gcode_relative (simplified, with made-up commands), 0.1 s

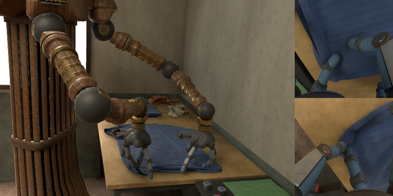R 425 -87 849, 0 0 -100, 61 79 0, 0, tips 0 -5 180, 116 0 177, -1 10 184, -116 0 177. L 702 105 816, 0 1 -100, -89 45 0, 32, tips 0 26 176, 143 0 160, 0 -25 176, -143 0 160. Base. Camera 769 -1194 1484, -26 93 -26, 96 29 7

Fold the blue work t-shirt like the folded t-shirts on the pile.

T1 G91 G1 X-3.0 Y-2.6 Z-1.1 A0.0 B0.0 C-0.8 S0.0
T2 G91 G1 X0.0 Y0.0 Z0.0 A0.0 B0.0 C0.0 S41.1
